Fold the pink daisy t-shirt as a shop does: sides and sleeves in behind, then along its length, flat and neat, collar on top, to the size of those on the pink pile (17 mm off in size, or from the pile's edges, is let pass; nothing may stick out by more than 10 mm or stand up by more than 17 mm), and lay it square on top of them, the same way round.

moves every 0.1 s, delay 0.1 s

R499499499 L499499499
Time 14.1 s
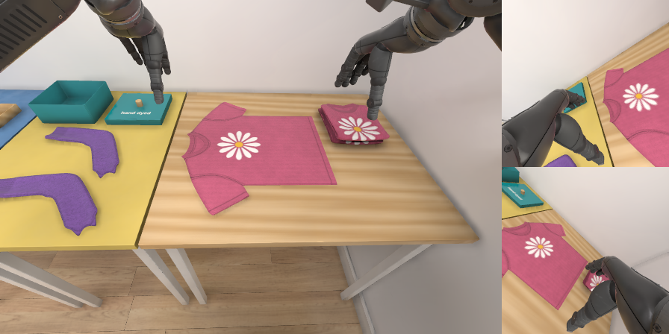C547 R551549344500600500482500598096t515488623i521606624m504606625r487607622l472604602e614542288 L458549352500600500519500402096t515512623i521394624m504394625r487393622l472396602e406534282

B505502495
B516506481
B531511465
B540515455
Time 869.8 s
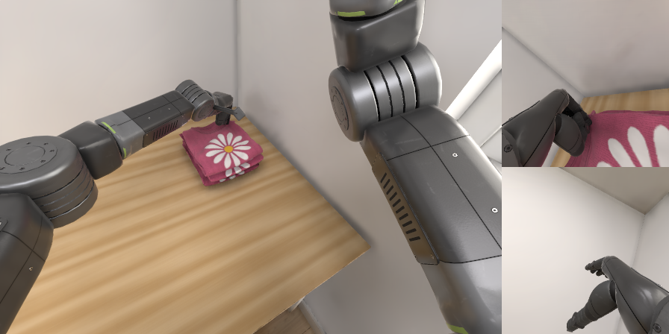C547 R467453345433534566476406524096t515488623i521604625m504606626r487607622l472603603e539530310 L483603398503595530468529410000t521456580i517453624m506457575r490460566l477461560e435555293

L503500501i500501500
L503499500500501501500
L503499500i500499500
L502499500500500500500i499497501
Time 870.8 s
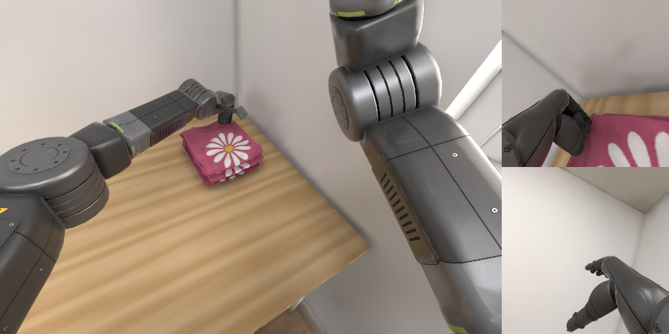C547 R467453345433534566476406524096t515488623i521604625m504606626r487607622l472603603e539530310 L484603399503595529468529410000t521456580i517452625m506457575r490460566l477461560e438556294

L500496498
L500493498
L500491498i499500500
L500489498
L499488498i500502499
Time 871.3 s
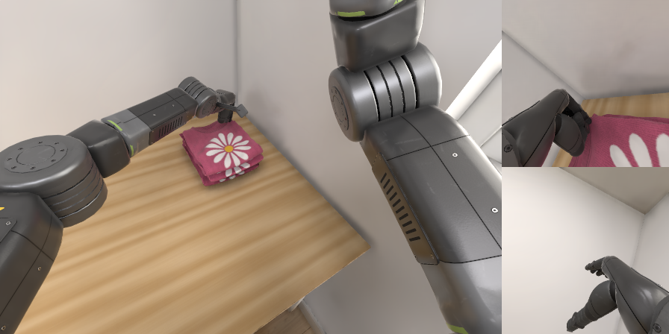C547 R467453345433534566476406524096t515488623i521604625m504606626r487607622l472603603e539530310 L484601399503595530468529410000t521456580i517450625m506457575r490460566l477461560e438555293

L499486498
L499485497
L497484495501502500500i500501500
L493483492501503499500i500500501
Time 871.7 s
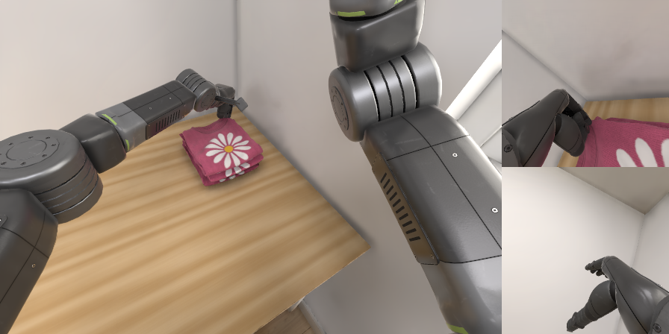C547 R467453345433534566476406524096t515488623i521604625m504606626r487607622l472603603e539530310 L484597399503595530468529410000t521456580i517452624m506457575r490460566l477461560e437553293

L490483490501505499500
L489483488501505498500
L489485488502506498500
L490486489501505498500e479494494
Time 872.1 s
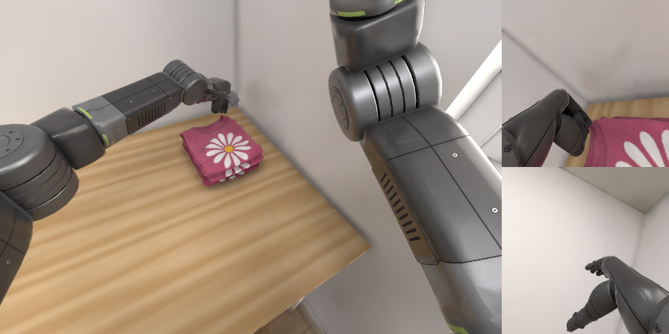C547 R467453345433534566476406524096t515488623i521604625m504606626r487607622l472603603e539530310 L481591396506595531463531412000t521456580i517453624m506457575r490460566l477461560e428550292

L493490491501504499500
L497493495
L499499497500501500500
L500499499
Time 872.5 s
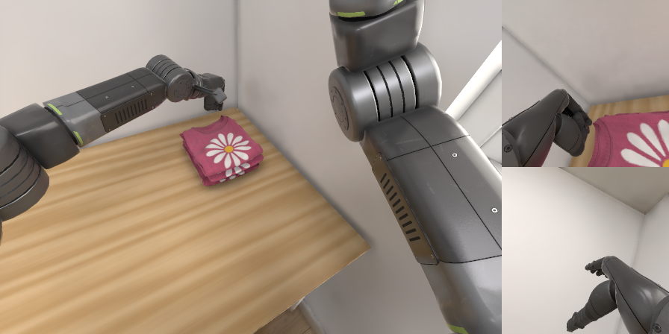C547 R467453345433534566476406524096t515488623i521604625m504606626r487607622l472603603e539530310 L478587393509594532459533415000t521456580i517453624m506457575r490460566l477461560e422548291

hold
L501499499
L504500501501499500500
L507501504501498500500
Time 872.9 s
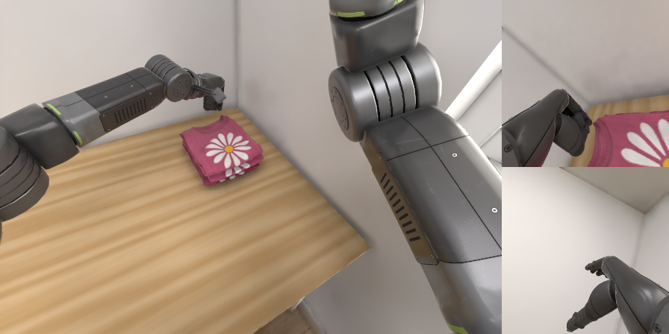C547 R467453345433534566476406524096t515488623i521604625m504606626r487607622l472603603e539530310 L478587393509594532459533415000t521456580i517453624m506457575r490460566l477461560e422548290

L510502507501497500500
L511503508502496500500
L512503509502496500500
L512504509502496500500
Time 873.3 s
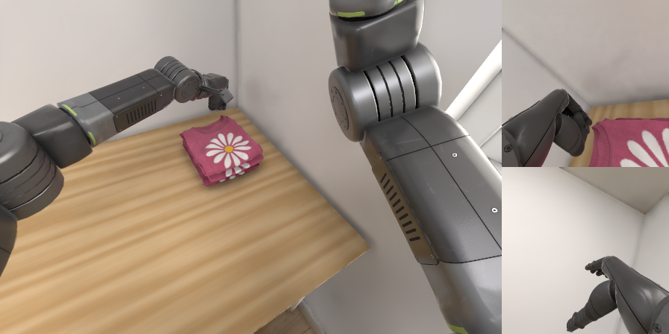C547 R467453345433534566476406524096t515488623i521604625m504606626r487607622l472603603e539530310 L481588396508594533462534414000t521456580i517453624m506457575r490460566l477461560e427549292

L512504509502496500500
L511505509502496500500
L511506509502496500500
L510507508502496500500
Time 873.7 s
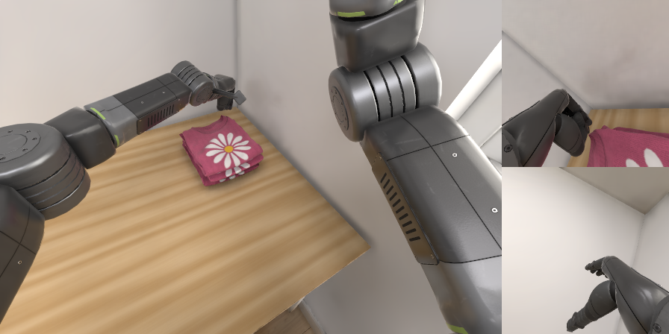C547 R467453345433534566476406524096t515488623i521604625m504606626r487607622l472603603e539530310 L486590400507593536467536413000t521456580i517453624m506457575r490460566l477461560e435551293

L509508507501496500500
L507508506501496500500
L506509506501497500500
L506510505502497500500
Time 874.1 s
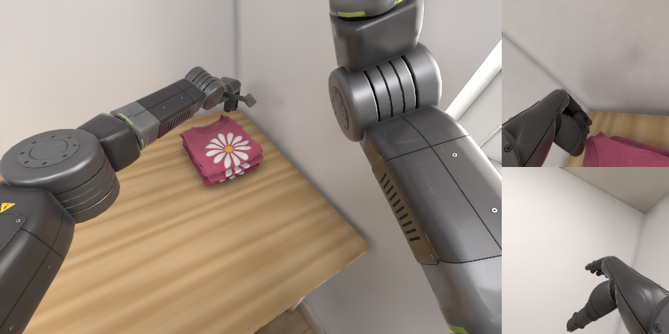C547 R467453345433534566476406524096t515488623i521604625m504606626r487607622l472603603e539530310 L489594404505593537471537412000t521456580i517453624m506457575r490460566l477461560e444553294

L505511504
L503511503501498500500
L501512501
L500512499
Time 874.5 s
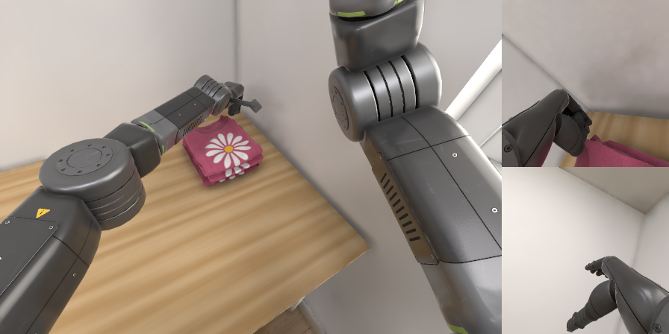C547 R467453345433534566476406524096t515488623i521604625m504606626r487607622l472603603e539530310 L491598406504592539474538411000t521456580i517453624m506457575r490460566l477461560e452557294

L499511498501499500500
L498510498
L498508497
L498504497
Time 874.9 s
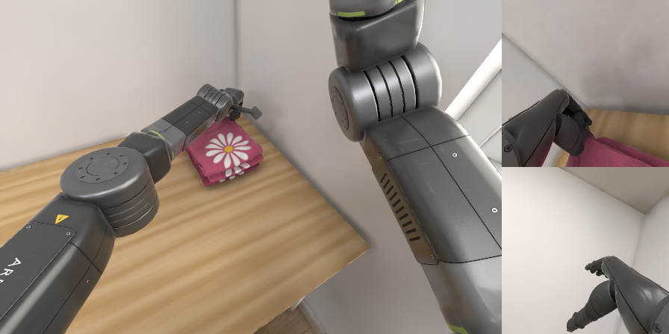C547 R467453345433534566476406524096t515488623i521604625m504606626r487607622l472603603e539530310 L491603407503592539475539411000t521456580i517453624m506457575r490460566l477461560e456560293

L496501496
L495499494
L494498493
L494498493
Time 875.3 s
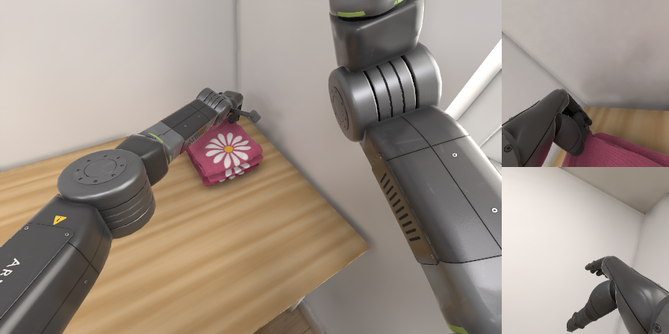C547 R467453345433534566476406524096t515488623i521604625m504606626r487607622l472603603e539530310 L490605406503592539475539411000t521456580i517453624m506457575r490460566l477461560e453560293

L495499494
L495499494
L496499495
L496498495
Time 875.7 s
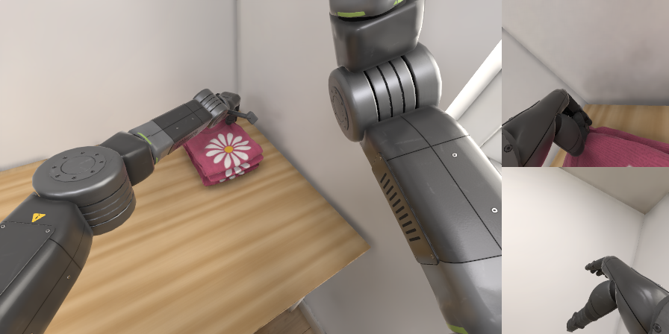C547 R467453345433534566476406524096t515488623i521604625m504606626r487607622l472603603e539530310 L488605405503592539475539411000t521456580i517453624m506457575r490460566l477461560e446559294

L497498495
L497498495
L497499496
L498499496
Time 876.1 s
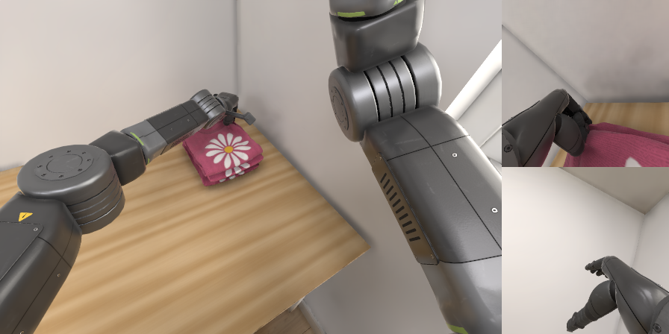C547 R467453345433534566476406524096t515488623i521604625m504606626r487607622l472603603e539530310 L487605404503592539475539411000t521456580i517453624m506457575r490460566l477461560e443559294

hold
hold
hold
L501498499
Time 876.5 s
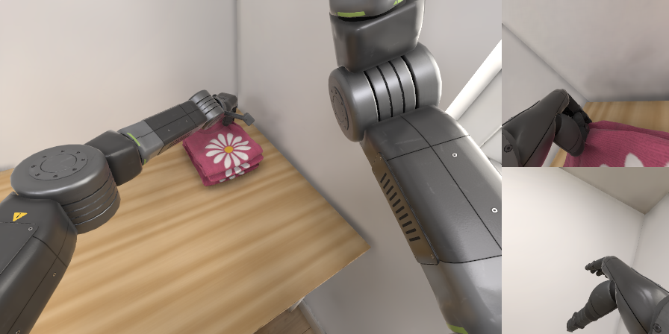C547 R467453345433534566476406524096t515488623i521604625m504606626r487607622l472603603e539530310 L486605403503592539475539411000t521456580i517453624m506457575r490460566l477461560e441559294

L502498499500500499500
L503498499
L502499500
L503499501500501500500
